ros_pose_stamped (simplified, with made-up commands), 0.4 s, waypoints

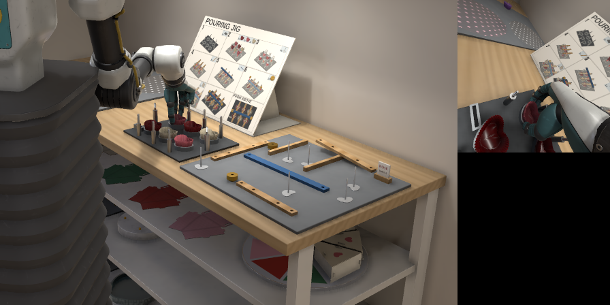R 594 -205 838, 1 1 -100, 100 -5 1, 42, tips 16 17 124, 24 75 125, 6 73 125, -10 43 56, -22 42 51. Base. Camera -1126 -577 1447, 92 11 -38, 13 -99 1
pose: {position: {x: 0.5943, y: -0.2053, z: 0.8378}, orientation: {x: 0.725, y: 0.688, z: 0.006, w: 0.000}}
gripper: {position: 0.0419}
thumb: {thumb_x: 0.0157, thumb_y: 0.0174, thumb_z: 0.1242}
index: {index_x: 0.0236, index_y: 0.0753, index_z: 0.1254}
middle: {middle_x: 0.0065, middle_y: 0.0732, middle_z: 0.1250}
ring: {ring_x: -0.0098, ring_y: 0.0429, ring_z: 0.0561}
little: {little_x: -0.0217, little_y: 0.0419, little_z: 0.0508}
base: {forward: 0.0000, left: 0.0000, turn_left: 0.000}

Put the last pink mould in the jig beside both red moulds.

pose: {position: {x: 0.5944, y: -0.2052, z: 0.8379}, orientation: {x: 0.725, y: 0.688, z: 0.006, w: 0.000}}
gripper: {position: 0.0465}
thumb: {thumb_x: 0.0156, thumb_y: 0.0138, thumb_z: 0.1242}
index: {index_x: 0.0238, index_y: 0.0789, index_z: 0.1253}
middle: {middle_x: 0.0065, middle_y: 0.0768, middle_z: 0.1250}
ring: {ring_x: -0.0100, ring_y: 0.0427, ring_z: 0.0560}
little: {little_x: -0.0213, little_y: 0.0419, little_z: 0.0507}
base: {forward: 0.0001, left: -0.0001, turn_left: 0.000}
